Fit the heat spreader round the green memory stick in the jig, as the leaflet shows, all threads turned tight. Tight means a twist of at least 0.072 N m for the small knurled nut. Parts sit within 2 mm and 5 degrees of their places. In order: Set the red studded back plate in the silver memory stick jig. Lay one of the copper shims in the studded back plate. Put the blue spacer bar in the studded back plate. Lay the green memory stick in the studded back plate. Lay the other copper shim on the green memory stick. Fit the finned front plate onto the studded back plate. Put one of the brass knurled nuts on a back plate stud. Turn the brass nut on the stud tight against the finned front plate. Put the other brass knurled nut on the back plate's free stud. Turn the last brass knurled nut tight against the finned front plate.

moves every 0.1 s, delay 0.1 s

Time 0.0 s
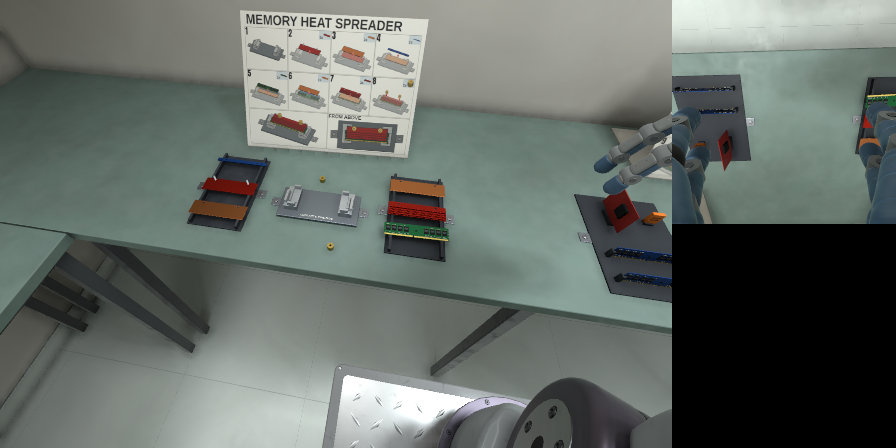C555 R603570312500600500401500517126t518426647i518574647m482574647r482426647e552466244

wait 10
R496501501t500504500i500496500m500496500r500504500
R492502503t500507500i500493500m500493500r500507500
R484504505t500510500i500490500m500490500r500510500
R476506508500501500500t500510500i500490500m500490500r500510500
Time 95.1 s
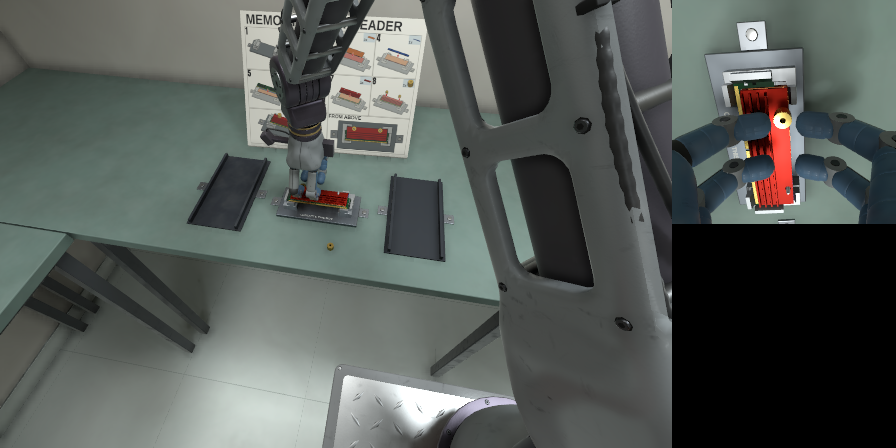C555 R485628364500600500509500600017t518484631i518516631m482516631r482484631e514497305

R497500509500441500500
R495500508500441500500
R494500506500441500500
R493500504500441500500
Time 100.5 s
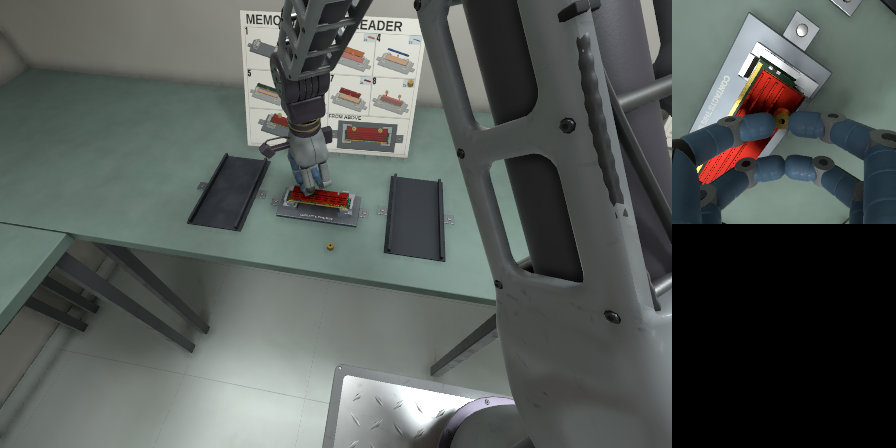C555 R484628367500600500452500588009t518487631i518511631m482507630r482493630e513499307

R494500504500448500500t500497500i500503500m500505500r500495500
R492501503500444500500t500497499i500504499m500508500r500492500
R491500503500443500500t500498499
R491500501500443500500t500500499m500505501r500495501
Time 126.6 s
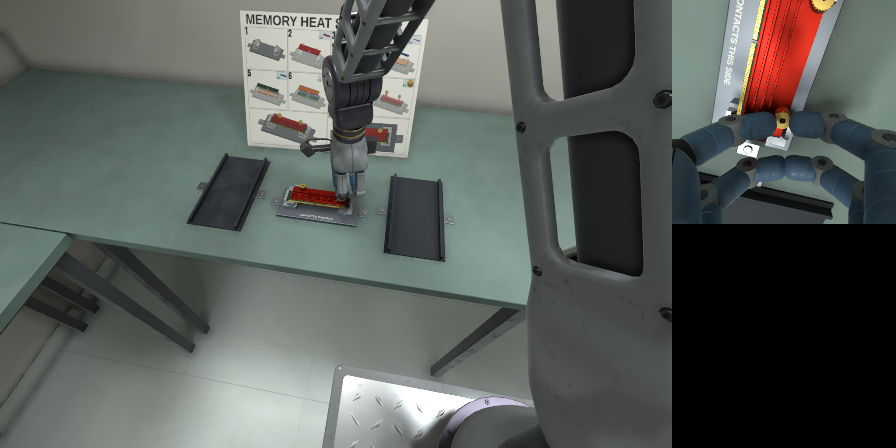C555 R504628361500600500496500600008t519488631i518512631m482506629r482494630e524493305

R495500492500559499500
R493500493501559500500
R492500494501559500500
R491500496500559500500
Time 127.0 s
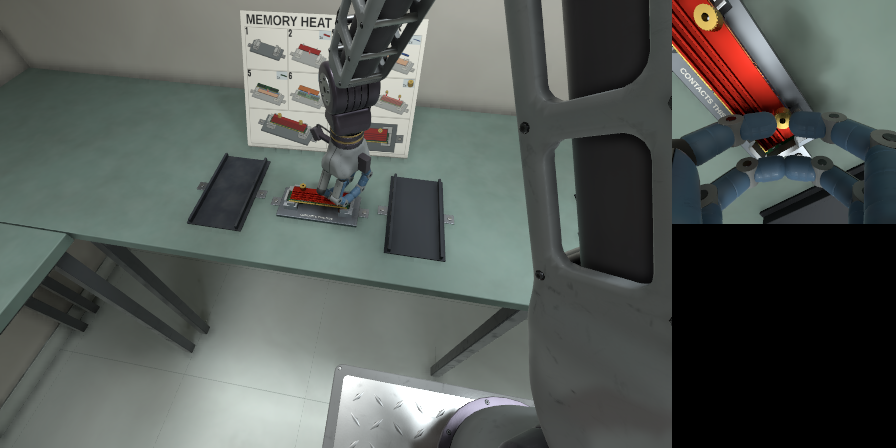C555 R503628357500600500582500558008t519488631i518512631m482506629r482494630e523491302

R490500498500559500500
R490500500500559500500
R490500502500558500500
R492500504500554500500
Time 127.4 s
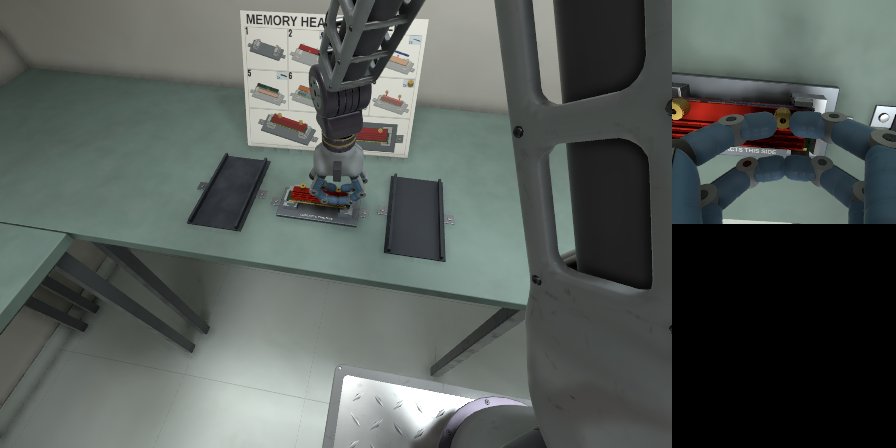C555 R499628357500600500596500473008t519488631i518512631m482506629r482494630e521492302

R493500504500548500500
R495500504500536500500
R497500503500524500500
R498500501500513500500
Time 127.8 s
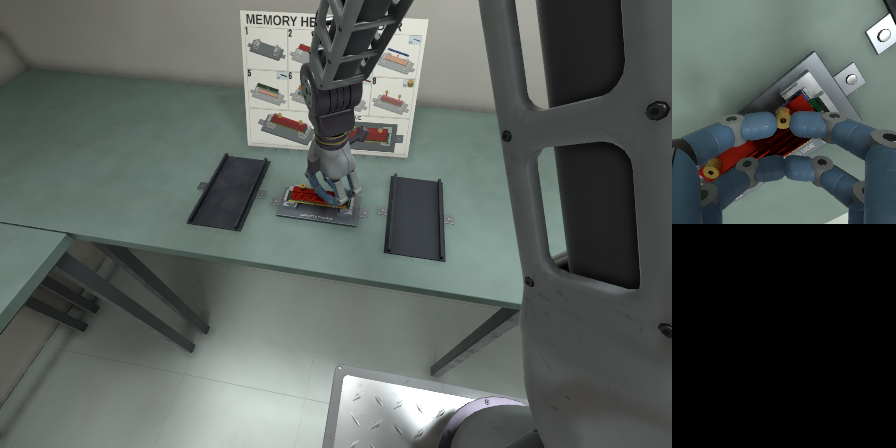C555 R496628358500600500565500424008t519488631i518512631m482506629r482494630e520492303

R499500500
R500500500
hold
Rt500505497i500492496m500495497r500505497
R500500500500497500500t500502499i500497499m500498499r500502499
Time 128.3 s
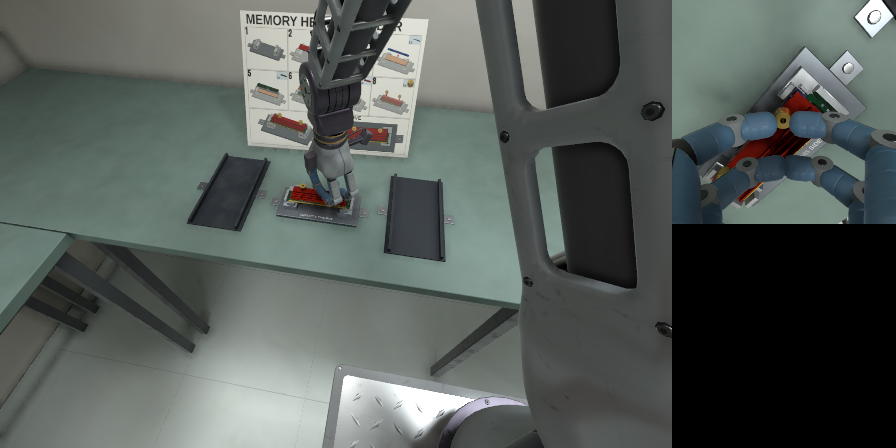C555 R496628358500600500555500417008t519488631i518512631m482506629r482494630e520493303

R500500499500492500500t500499500i500501500m500501500r500499500
R502500498500481500500
R504500497500469500500t500498500i500501500m500501500r500499500
R506500496500456500500t500498500i500502500m500501500r500499500
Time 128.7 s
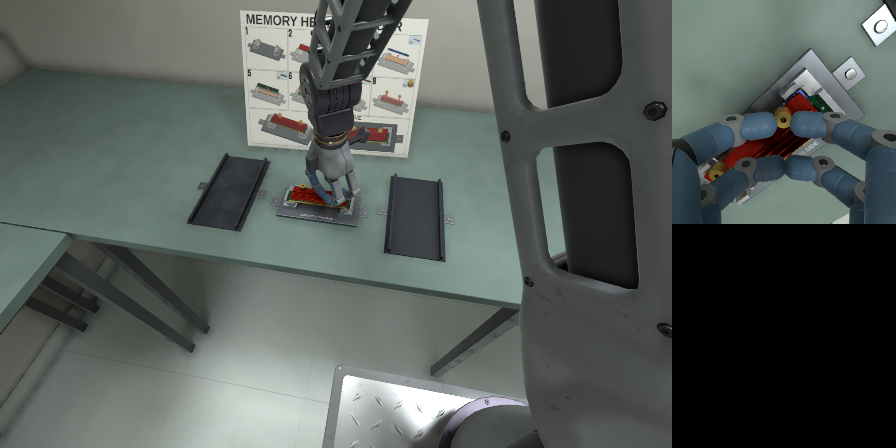C555 R496628358500600500567500426009t519488631i518512631m482507630r482493630e520492303

R507500496500446500500t500496500i500504500m500506500r500493500
R509500498500442500500m500508501r500492501
R510500500500441500500t500498500
R509500502500441500500
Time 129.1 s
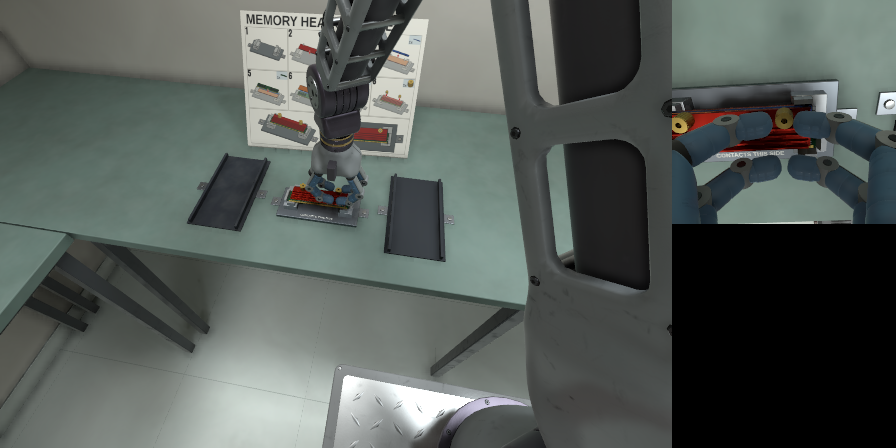C555 R499628357500600500600500492016t519484631i518515631m482512630r482488630e522491302

R508500504500440500500i500500499r500498500
R507500505500440500500
R506500507500441500500t500501500
R504500508500441500500
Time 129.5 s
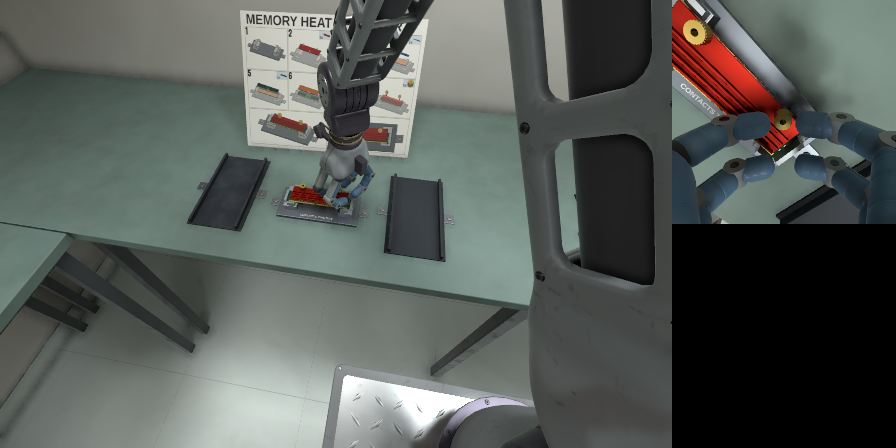C555 R503628358500600500560500580017t519483631i518516630m482515631r482484631e524492303

R502501509500441500500
R500500509500441500500
R498500509500440500500
R496500508500440500500
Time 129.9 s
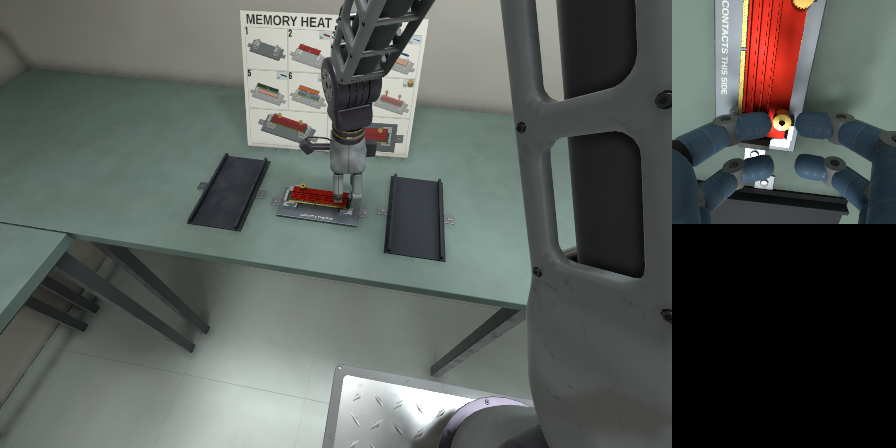C555 R504628362500600500476500597016t519484631i518516630m482516631r482484631e524493305

R494500507500441500500
R493500505500441500500
R492500504500441500500
R491500503500441500500
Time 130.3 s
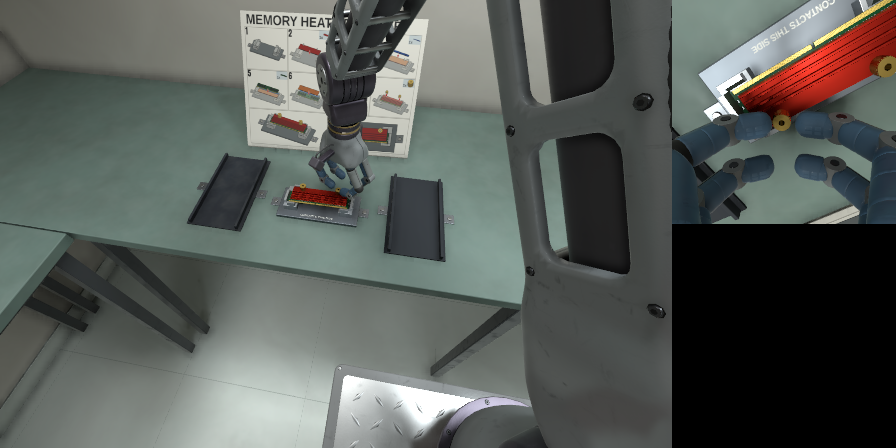C555 R501628365500600500409500542016t519484631i518516630m482516631r482484631e522495306

R491500500500441500500
R491500498500440500500
R492500496500440500500
R493500495500441500500
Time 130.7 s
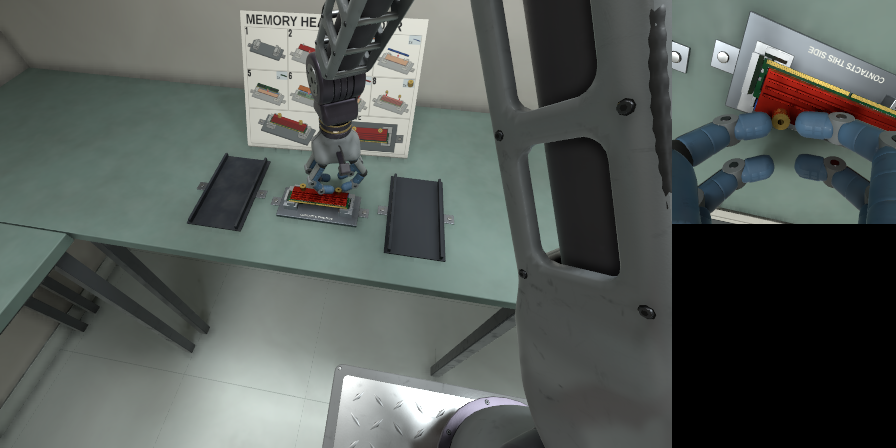C555 R498628365500600500406500466016t519484631i518516630m482516631r482484631e521495306

R494500493500441501500
R496500492499441500500
R498500491500443500500
R499500493500451500500
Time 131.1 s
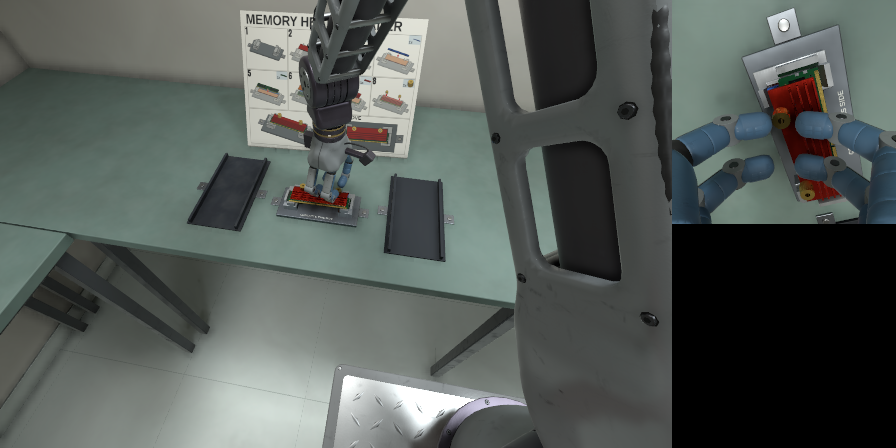C555 R495628362500600500478500402016t519484631i518516630m482516631r482484631e519494304

R500500495500462500500
R500500497500479500500
hold
R500500500500499500500
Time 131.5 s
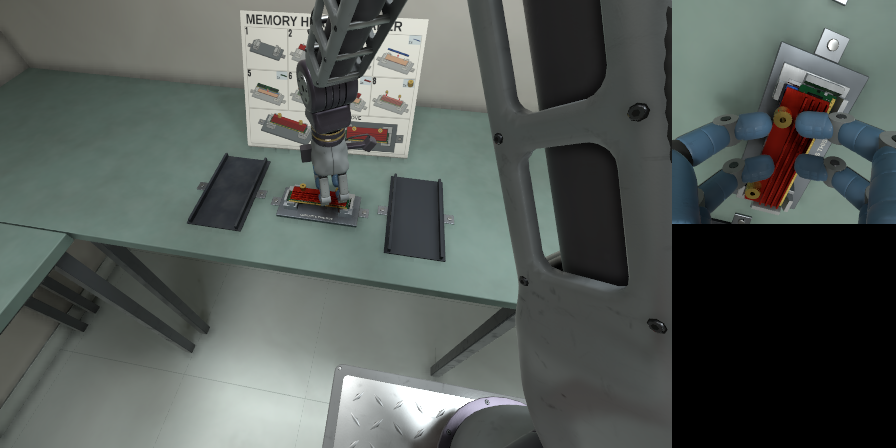C555 R495628360500600500523500403016t519484631i518516630m482516631r482484631e519493304

hold
hold
R501500500t500502500i500499500m500498500r500502500
Rt500505500i500495500m500495500r500505500
R501501500
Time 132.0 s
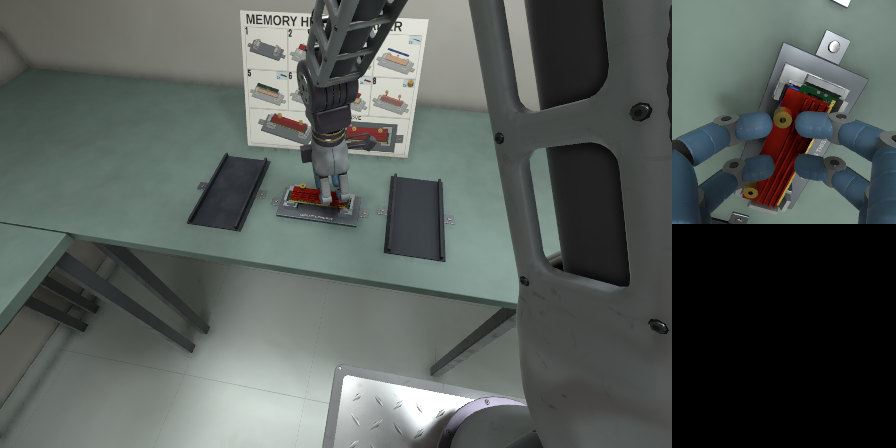C555 R495628360500600500524500403015t519485631i518516630m482515631r482485631e519493304

Rt500504500i500495500m500495500r500505500
Rt500499500i500495500m500495500r500505500
Ri500500501m500495500r500505500
Ri500501500m500495500r500505500
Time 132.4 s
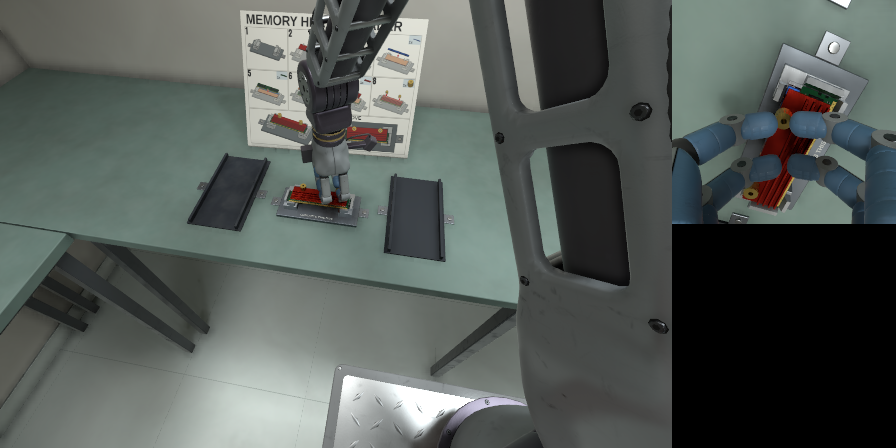C555 R496628360500600500524500403008t519488631i518511631m482508631r482492631e519493304

R500500500500502500500t500501499i500498499m500499499r500501499
R500500501500509500500t500504498i500494497m500496497r500504497
R499500503500518500500t500505498i500492497m500495497r500505497
R500500505500531500500m500495497r500505497
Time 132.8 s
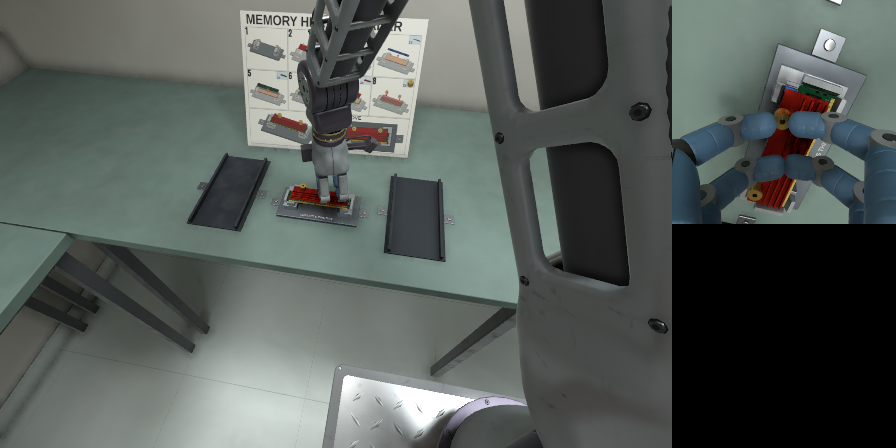C555 R496628360500600500515500401008t519488631i518511631m482506630r482493630e519493304

R501500507500543500500t500505497i500491496m500495497r500505497
R502501508500552500500t500506497i500491495m500494497r500506497
R504501508500557500500t500507496i500490494m500493496r500507496
R506501507500559500500
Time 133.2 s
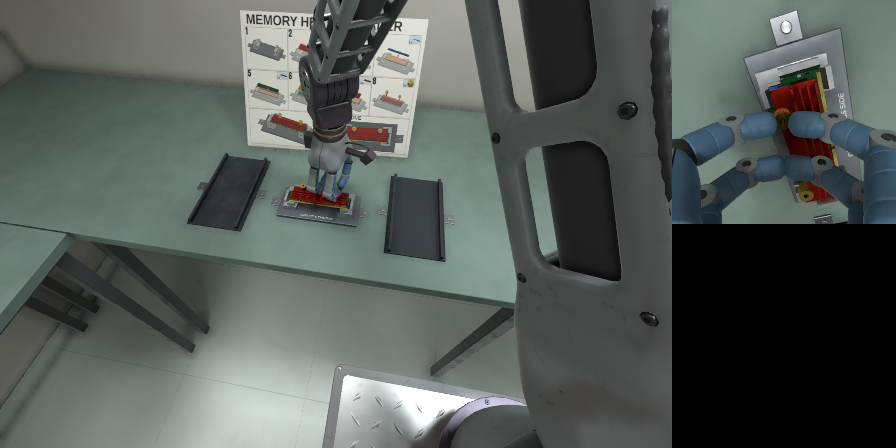C555 R496628363500600500449500414007t519488631i518511631m482506630r482494629e520495305

R507501506500559500500
R508501504500559500500
R509501502500560500500
R509501500500560500500
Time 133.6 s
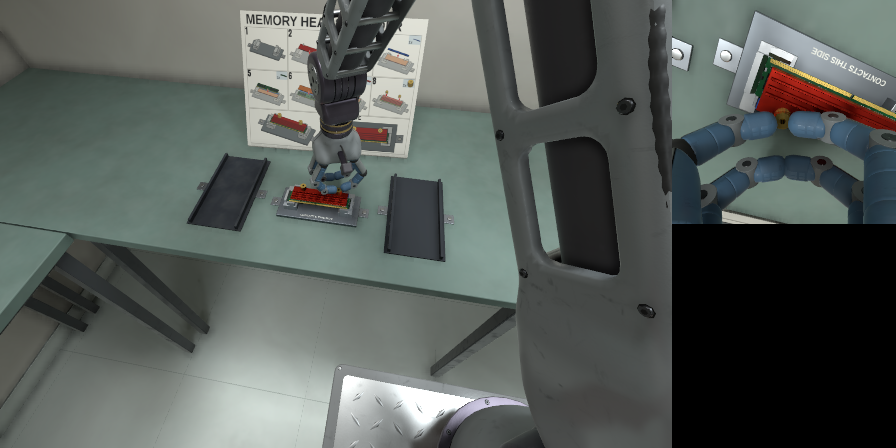C555 R499628365500600500401500485007t519488631i518511631m482506630r482494629e521495307

R509500498500559500500
R508500496500559499500
R507501494500559499500
R505500493500559500500
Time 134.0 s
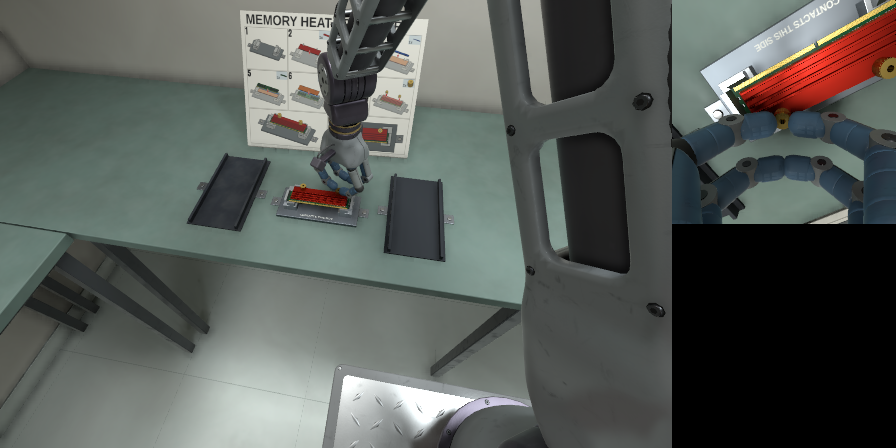C555 R503628364500600500434500576007t519488631i518511631m482506630r482494629e524494306

R504500492500560500500
R502500491500560499500
R500500491500559499500
R498500491500559500500
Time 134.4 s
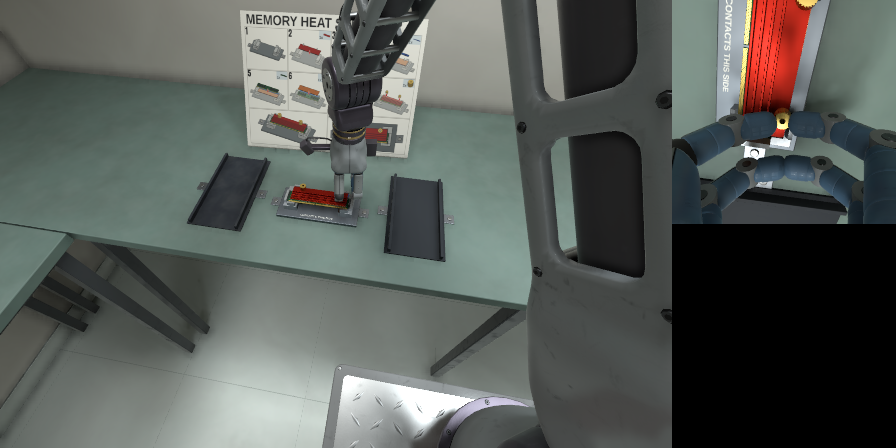C555 R504628361500600500507500600007t519488631i518511631m482506630r482494629e524493305

R496500492500559500500
R494500493500559500500
R493500494500559500500
R492500496500560499500
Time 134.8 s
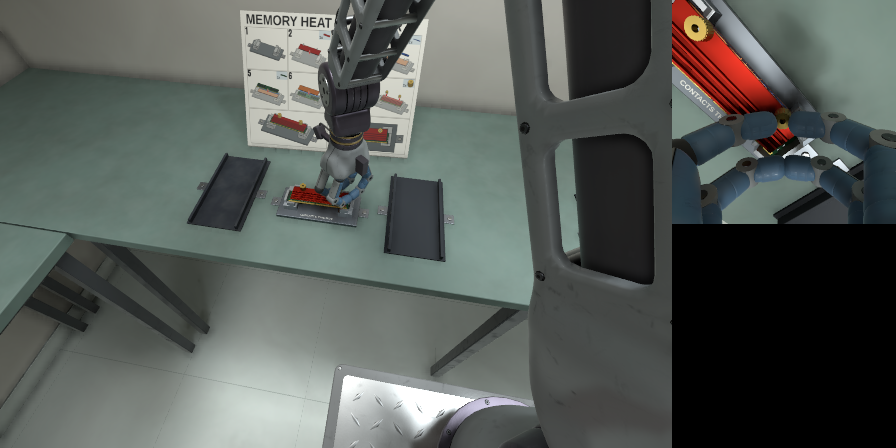C555 R502628357500600500588500548007t519488631i518511631m482506630r482494629e523491302

R491500498500560499500
R491500500500559500500
R491500502500558500500
R492500503500554500500
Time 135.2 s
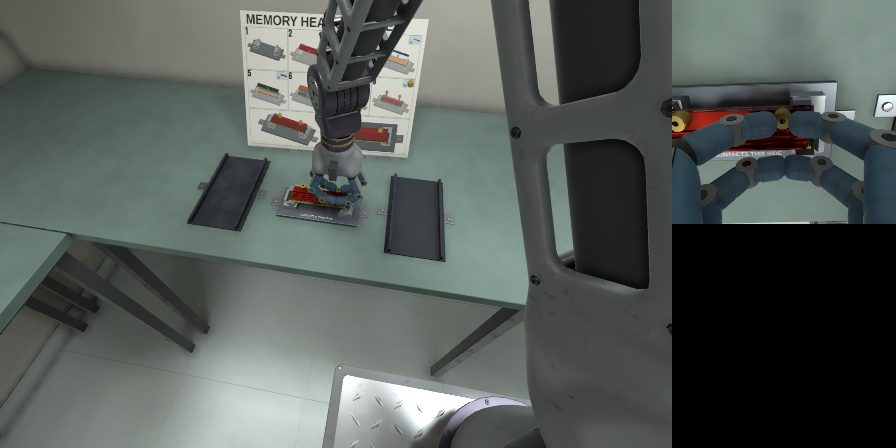C555 R499628357500600500596500472007t519488631i518511631m482506630r482494629e521492302

R494500504500548500500
R496500503500536500500
R497500503500524500500
R499500501500513500500
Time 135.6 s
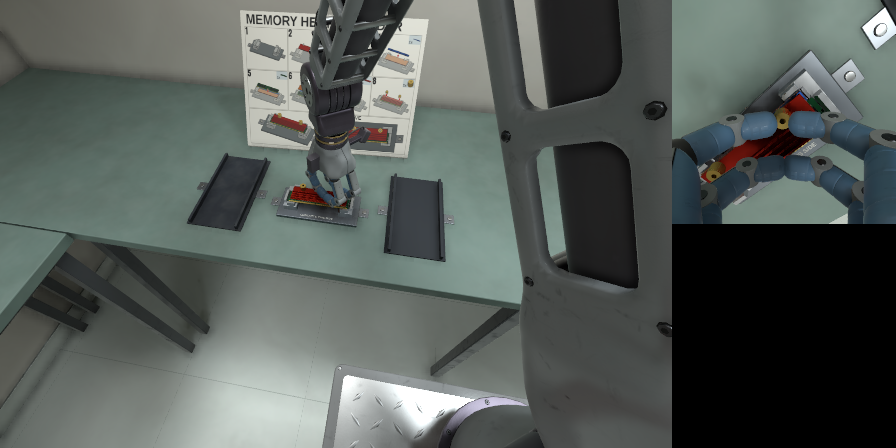C555 R496628358500600500558500419007t519488631i518511631m482506630r482494629e520493303

hold
R500500500
hold
Rt500505497i500492496m500495497r500505497
R500500500500497500500t500502499i500497499m500498499r500502499
R501500499500492500500t500499500i500501500m500501500r500499500
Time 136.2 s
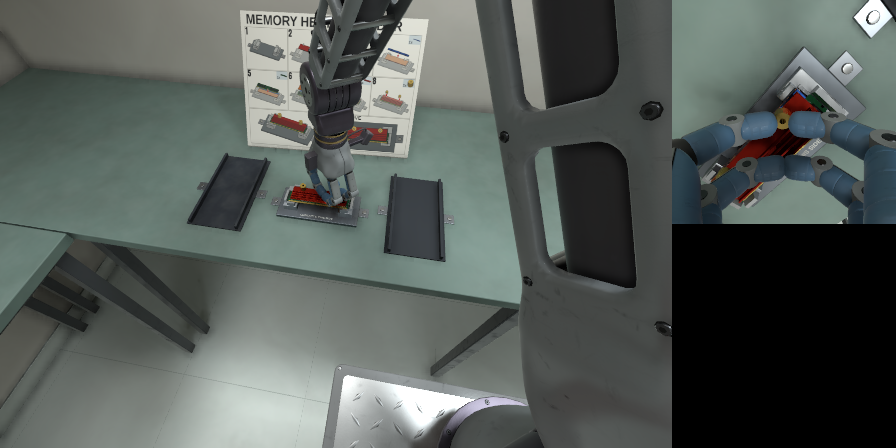C555 R496628358500600500555500417007t519488631i518511631m482506630r482494629e520493303

R502500498500481500500
R504500496500470500500t500498500i500502500m500501500r500499500
R506500496500456500500t500497500i500503500m500505500r500495500
R507500497500446500500t500495500i500505499m500508500r500492500
